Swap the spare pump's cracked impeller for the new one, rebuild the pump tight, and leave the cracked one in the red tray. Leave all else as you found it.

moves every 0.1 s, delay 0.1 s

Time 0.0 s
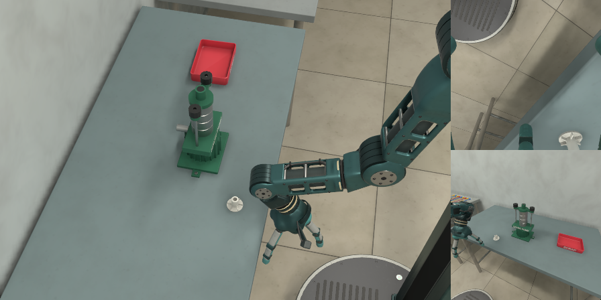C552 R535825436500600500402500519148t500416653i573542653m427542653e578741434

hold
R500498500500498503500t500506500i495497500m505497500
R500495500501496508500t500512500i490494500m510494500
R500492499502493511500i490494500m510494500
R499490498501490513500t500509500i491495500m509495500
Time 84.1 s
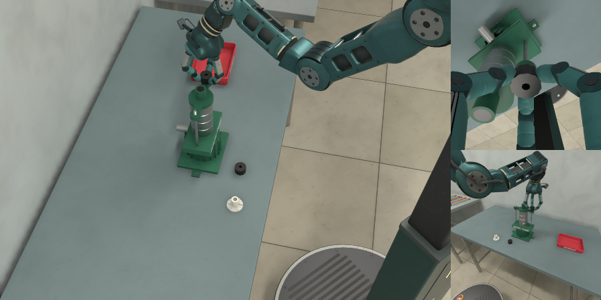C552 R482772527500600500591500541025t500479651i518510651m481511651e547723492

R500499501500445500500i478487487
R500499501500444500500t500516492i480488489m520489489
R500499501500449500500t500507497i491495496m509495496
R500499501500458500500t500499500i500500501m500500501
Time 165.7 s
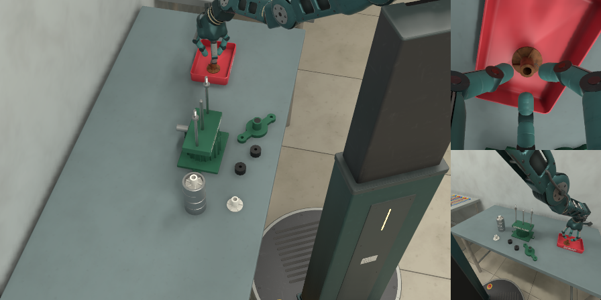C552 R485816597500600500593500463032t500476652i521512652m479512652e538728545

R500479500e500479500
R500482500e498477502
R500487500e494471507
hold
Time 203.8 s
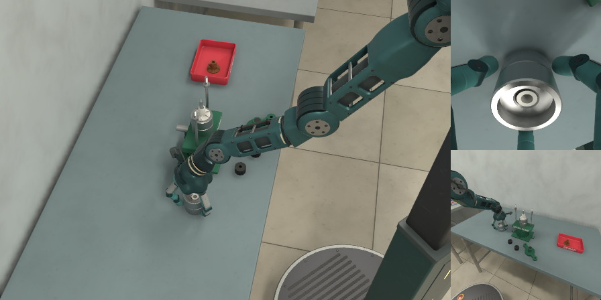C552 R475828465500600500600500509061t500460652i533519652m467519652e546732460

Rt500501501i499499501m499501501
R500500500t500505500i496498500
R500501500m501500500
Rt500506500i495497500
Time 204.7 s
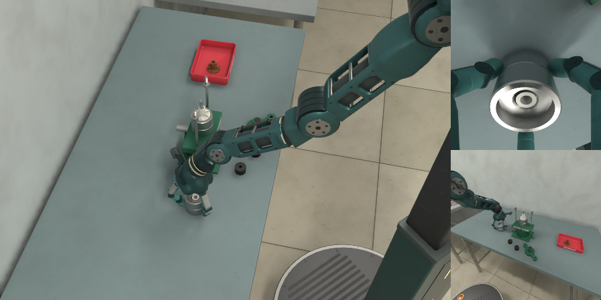C552 R475829465500600500600500509053t500465652i529517652m468518652e546732460

Ri474485488
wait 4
R499498500
hold
R500499500
hold
hold
R500491500500499500500
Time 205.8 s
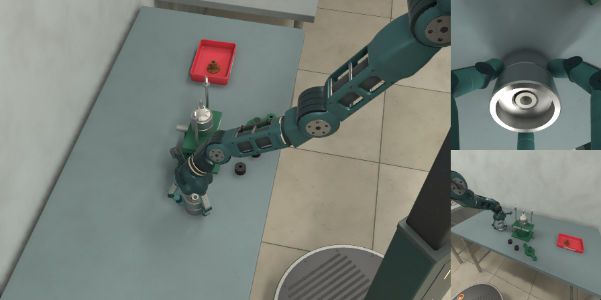C552 R475828465500600500600500509053t500465652i529517652m468518652e546732460

R500481500500497500500
R500467501500494500500
R500455500500493500500
R500447500500492500500
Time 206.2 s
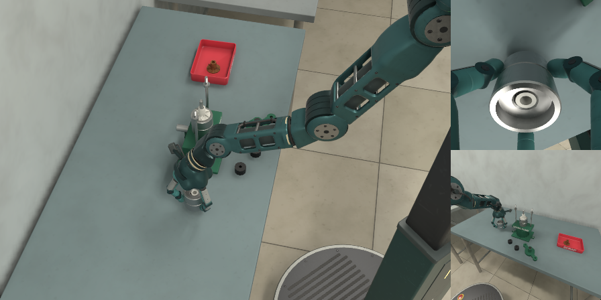C552 R475818465500600500599500515053t500465652i529517652m468518652e554736460

R500445500500491500500
R500445501500491500500
R499446501500491500500
R499445502500490499500
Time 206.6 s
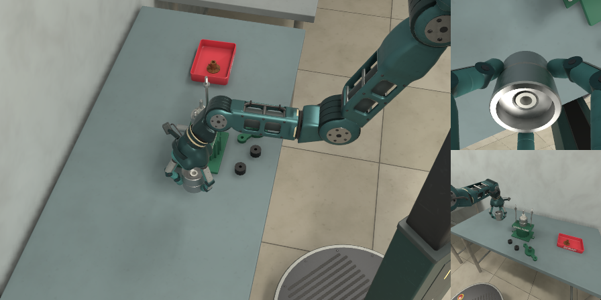C552 R475795465499600501596500527053t500465652i529517652m468518652e558738460

R499445504499490499500i475484488
R500447510499489500500i475484488
R500449517500489500500i475484488
R501455528500488500500i475484488
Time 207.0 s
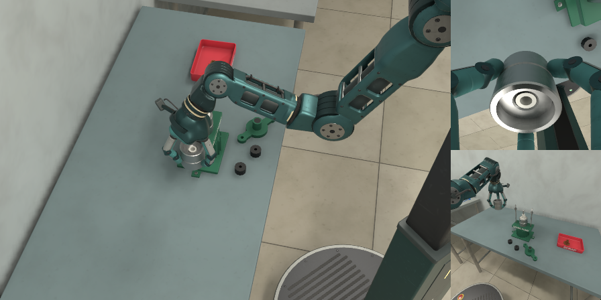C552 R475775467499600500592500540053t500465652i529517652m468518652e554736462

R502464538500488499500i475484488
R503476547500488499500i475484488
R504487551500489500500i475484488
R505496553500490500500i475484488
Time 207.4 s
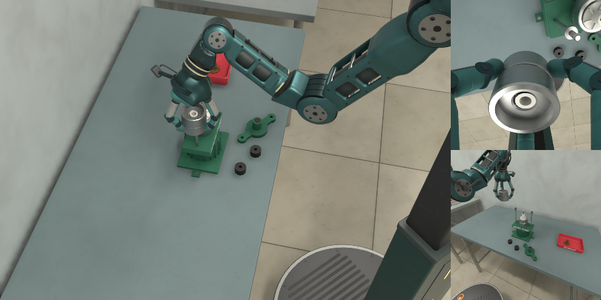C552 R477759485500600500582500558053t500465652i529517652m468518652e546730474

R505502553500491500500i475484488
R505509550500490500500i475484488
R504515544500490500500i475484488
R502517528500492500500i476484488
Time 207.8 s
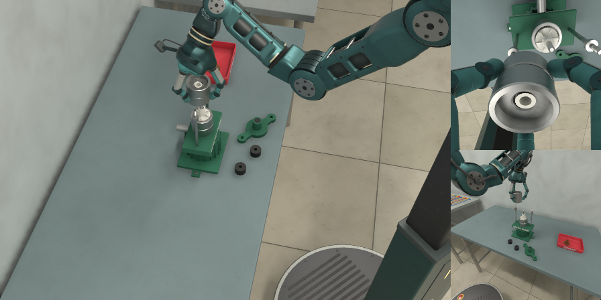C552 R478761505500600500574500568053t500465652i529517652m468518652e544725484

R501515513500495500500i476484488
R501509503i476484488
Ri476483488
R500499499501500500500i476483488
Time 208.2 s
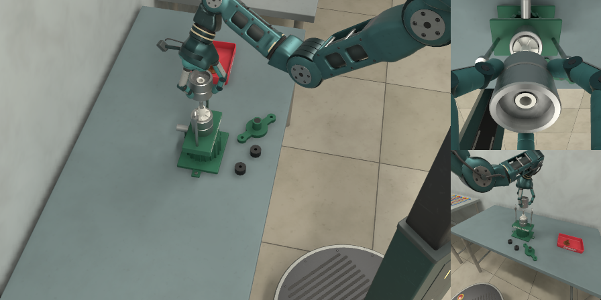C552 R479767513500600499568501574053t500465652i529517652m468518652e544723488

Ri476483488
R500500500t500521492i476483488
R500506500i476483488
R500513500i476483488
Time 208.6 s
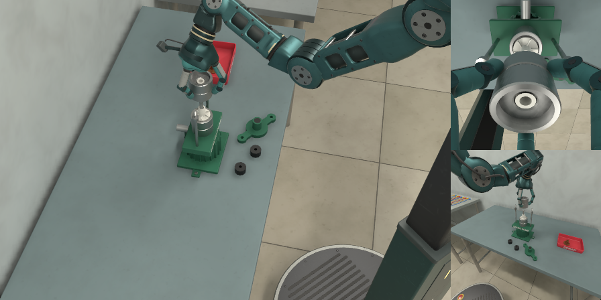C552 R479768513500600500568500574053t500466652i529517652m468518652e544723488

R500518500i476483488
R500521500i476483488
R500518500i476483488
R500514500i476483488
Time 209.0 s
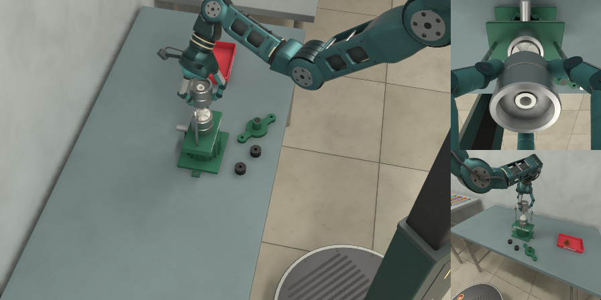C552 R479775513500600500568500574053t500466652i529517652m468518652e544723488

R500513500i476483488
R501515500i476483488
R501516500i476483488
R501515500i476483488
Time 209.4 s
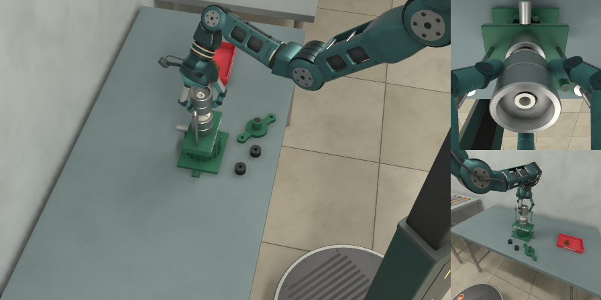C552 R479783513500600500568500574053t500466652i529517652m468518652e544724487

R500512500i476483488
R500510500t500516495i482487492m520488493
R500506500t500505498i493495498m507496498
Rt500499500i501500500m499500500
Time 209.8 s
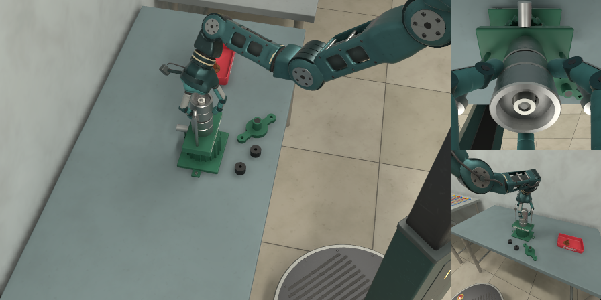C552 R479788513500600500568500574053t500466652i529517652m468518652e544724488

R500500500t500499500
Rt500499500i501501500m499501500
Rt500498500i502501500m498501500
Rt500494500i506503500m495503500
Rt500492500i508504500m493504500
Rt500494500m496503500
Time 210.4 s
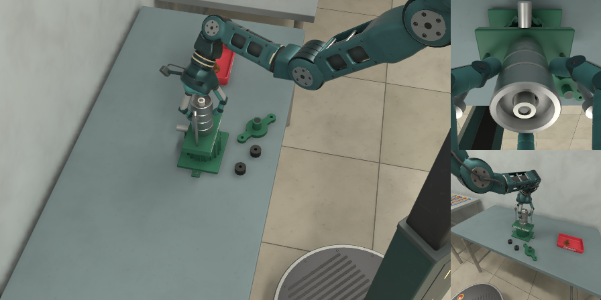C552 R479788513500600500568500574064t500460652i534520652m464521652e544723488

Rm499501500
hold
hold
R500491500500501500500
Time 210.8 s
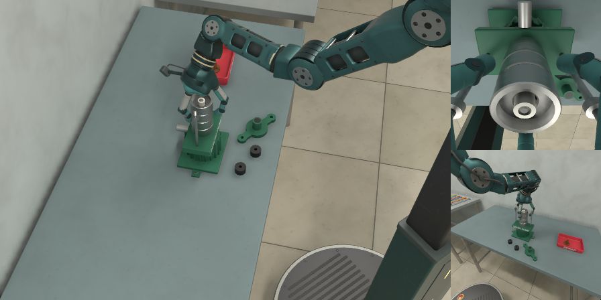C552 R479788513500600500568500574073t500456652i539522652m461523652e544723488

R500481500500502500500t500502500i498499500m502499500
R500466500500504500500t500508500i493496500m507496500
R501453500500506500500t500512500i490494500m510494500
R503447501500508500500t500512500i490494500m510494500
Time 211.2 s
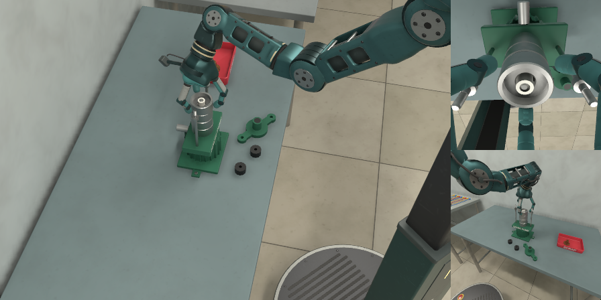C552 R479774513499600500572500570061t500462652i534520652m466520652e545724487

R508448503500508500500t500501500i499499500m501499500
R522460511500508499500t500506499i492495498m508495498
R537475519499509499500t500502500i498499500m502499500
R547489523499508500500t500504500i496498500m504498500
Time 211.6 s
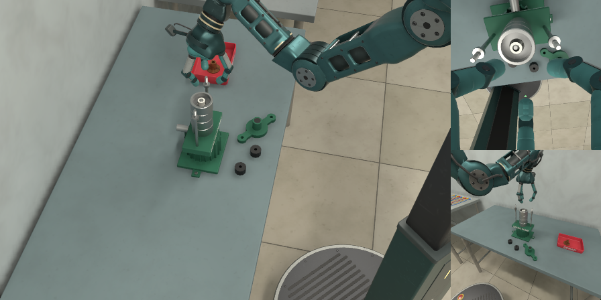C552 R485758516500600501579500561047t500468652i528516652m472516652e546725488

R550497525500507500500t500503499i497498499m504498499
R550500525500507499500t500511496i486492494m515492494
R549504524500508499500t500501500i498499500m502499500
R542517521500508499500t500507498i491495497m509495497
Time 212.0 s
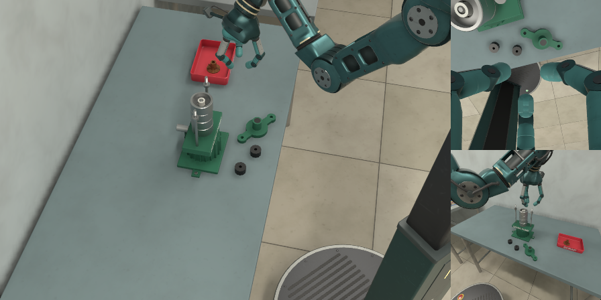C552 R510757528499600500586501550027t500477650i518511649m482510649e561731491

R533532517500509499500t500494503i507504504m493504504
R519544510500509499500t500496502
R506552503500508500500m493504503
R500556500501507500500
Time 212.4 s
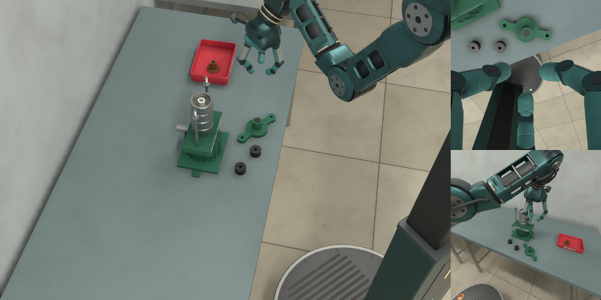C552 R519774533500600499592501539039t500472652i524514652m476514652e569735487

R499556500501507500500
R500555500501507500500
R500555500500507500500
R500554500500507500500
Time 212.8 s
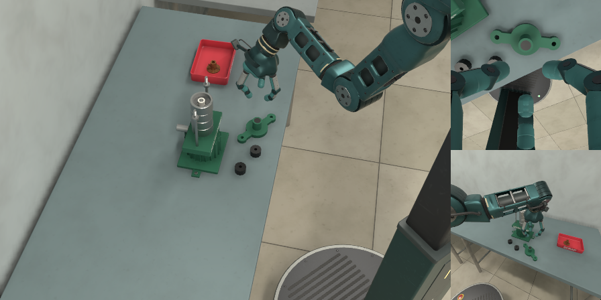C552 R519799533500600500596500529041t500471653i525514653m475514653e571737483

R499550500501506500500
R499538500501505501500
R499525500501503501500
R500512500
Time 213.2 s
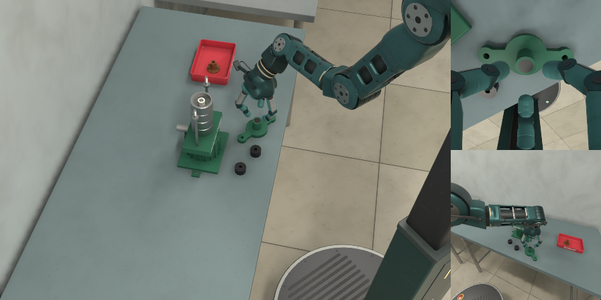C552 R519815533500600500598500522041t500471653i525514653m475514653e570736484

R500503499500501500500
hold
hold
R500505500
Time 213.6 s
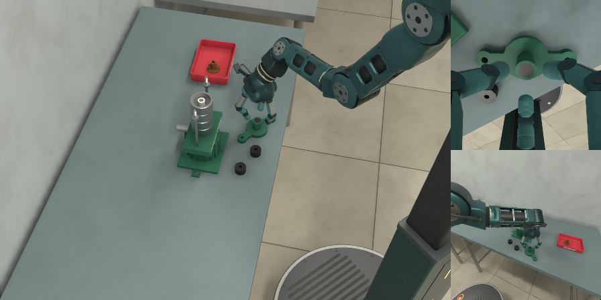C552 R519817533500600500598500521041t500471653i525514653m475514653e570736485

R500510500
R500515500
R499518500t500502500i498499500m502499500
R500516500t500505499i494497498m506497498
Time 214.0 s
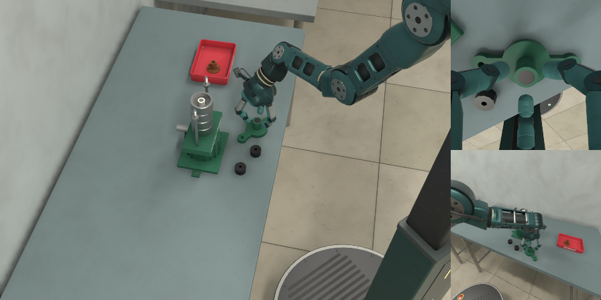C552 R519823533500600500598500521041t500472653i525514653m475514653e568734488

R500510500t500502500i498499500m502499500
hold
R500501500
R500500500
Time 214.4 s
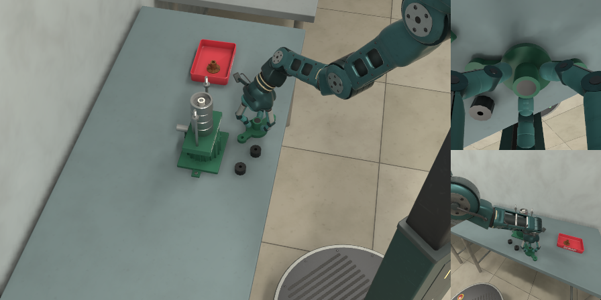C552 R519826533500600500598500521035t500474652i523513653m478513653e567733489

Rt500503500i498499500m502499500
Rt500508500i493496500m507496500
R500501500t500502499i497498499m503498499
Rt500509497i488493495m512493495
Rt500502499i498499499m502499499
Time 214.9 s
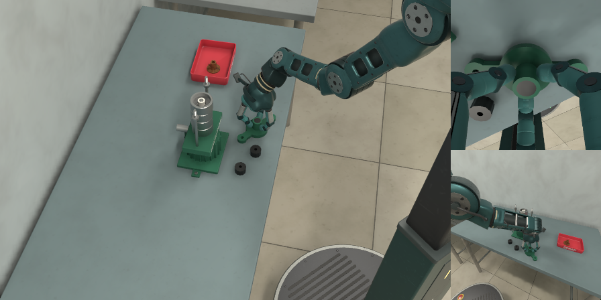C552 R519826533500600500598500521027t500478652i519511652m482511652e567733490

Rt500510497i488493495m512493495
Rt500517492i479488488m521488488
Rt500521489i474485483m526485483
hold
Rt500520490
Ri475486484
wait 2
R499491500500499500500
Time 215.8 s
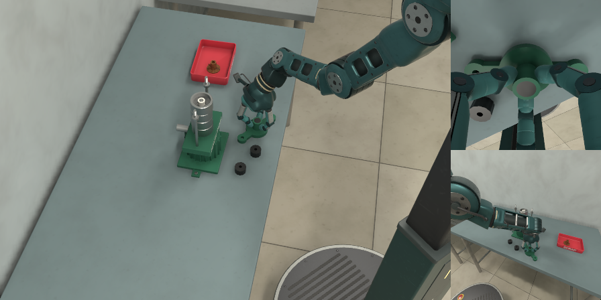C552 R519826533500600500598500521022t500481651i517510651m483510651e567733490

R498481499500497500500
R494468497501493500500
R490457494500491500500
R486450492500490500500
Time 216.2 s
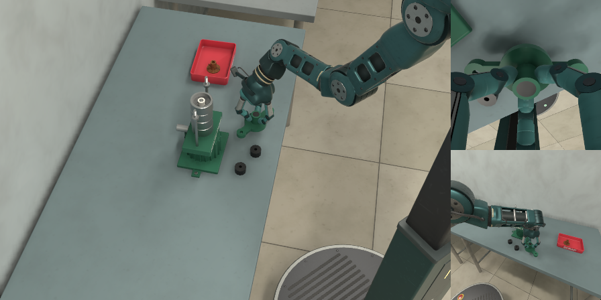C552 R517816532500600501596500528022t500481651i517510651m483510651e569735486

R484449492500489500500
R483450492500489500500
R483449493499490500500
R483449492499489500500
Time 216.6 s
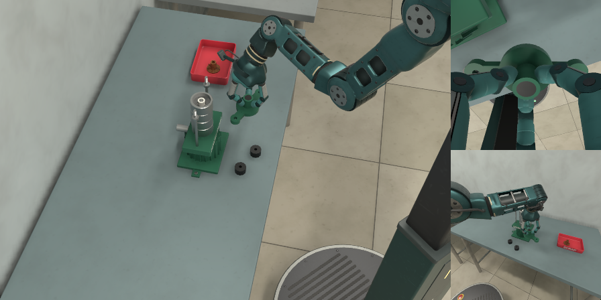C552 R509791528500600501590500544022t500481651i517510651m483510651e566736484

R483449492500489500500
R482450491500489500500
R480451490499489500500
R473458487499489500500
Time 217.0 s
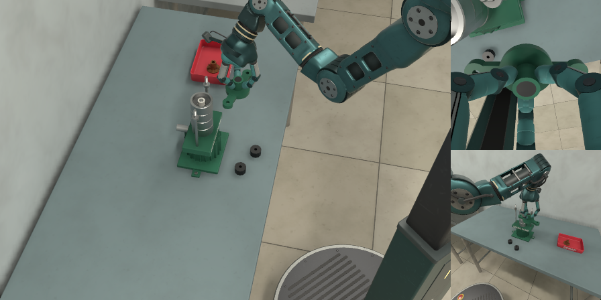C552 R501770524499600501581500559022t500481651i517510651m483510651e559731488

R465468483500488500500
R459482480500488499500
R458493479500490499500
R467498483500493500500
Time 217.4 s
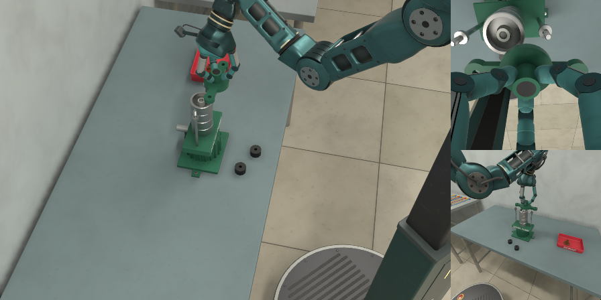C552 R485761516501600501570499571022t500481651i517510651m483510651e546724489

R479499489500495501500
R491499495
hold
Ri474487484m526487484
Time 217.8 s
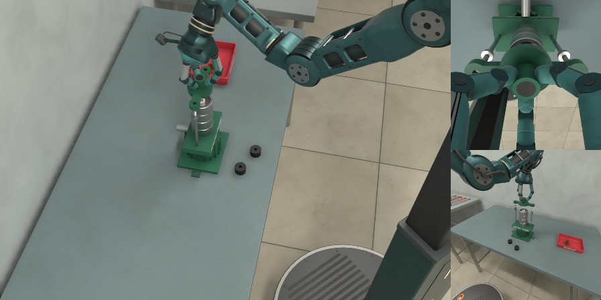C552 R479761513500600501567499575022t500481651i517510651m483510651e542722489

Ri474487484m526487484
Ri474487484m526487484
Ri474487484m526487484
R500500500i474487484m526487484
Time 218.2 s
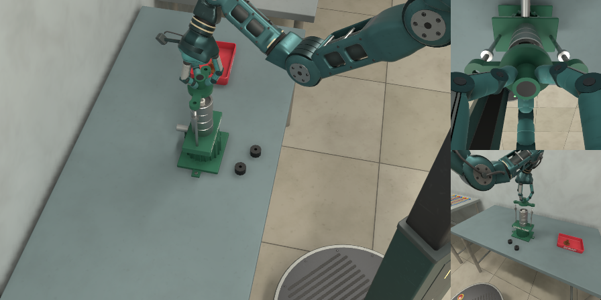C552 R479761513500600501567500574022t500481651i517510651m483510652e542722489

Ri474487484m526487484
Ri474487484m526487484
Ri474487484m526487484
Ri474487484m526487484
Ri474487484m526487484
R500502500i474487484m526487484
R501506500i474487484m526487484
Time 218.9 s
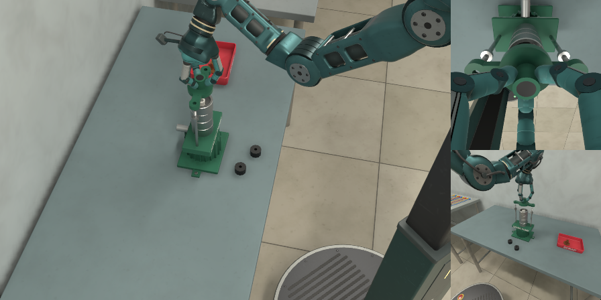C552 R479761513500600501567500574022t500481651i517510651m483510652e543722489

R501508499i474487484m526487484
R501507499i474487484m526487484
R500507500i474487484m526487484
R500507500i474487484m526487484
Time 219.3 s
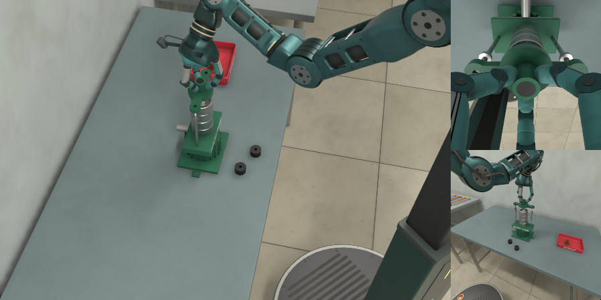C552 R479764512500600500567500574022t500481651i517510651m483510652e543723488

R500504500i474487484m526487484
Ri474488484m526487484
Ri474488484m526487484
R501499500i474488484m526487484
Ri474488484m526487484
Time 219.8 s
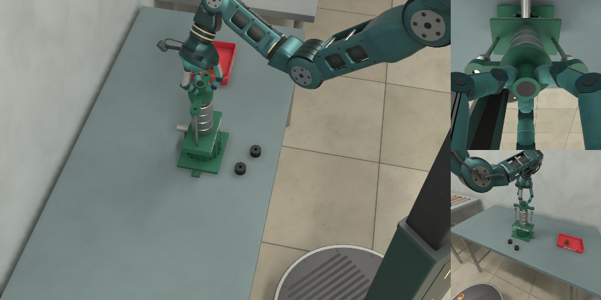C552 R479766512500600501567500574022t500481651i517510651m483510652e544723488

R500502500i474488484m526487484
R500507500i474488485m526487484
R500510500i474488485m526487484
R501511500i474488484m526487484
